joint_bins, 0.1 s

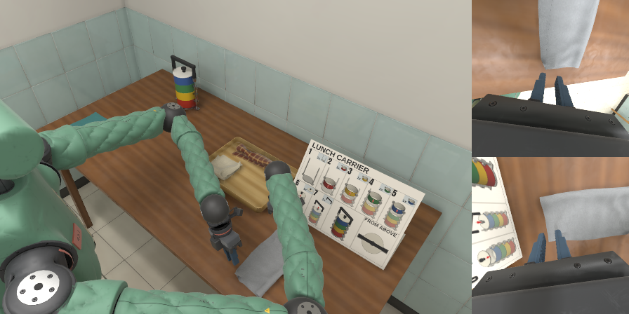R joints 83 33 -91 101 73 -95 131, 789 -97 881, 10 -22 -97, -89 -46 1, 20. L joints 76 24 -91 122 65 -75 112, 562 -141 867, 12 -31 -94, 19 -92 33, 20. Torso joints 640. Base. Camera 277 -745 1931, 33 66 -68, 89 -45 -1

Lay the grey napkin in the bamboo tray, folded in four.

128 129 128 128 129 129 121 46 130 128 128 128 130 126 126 46 128 128 128 128
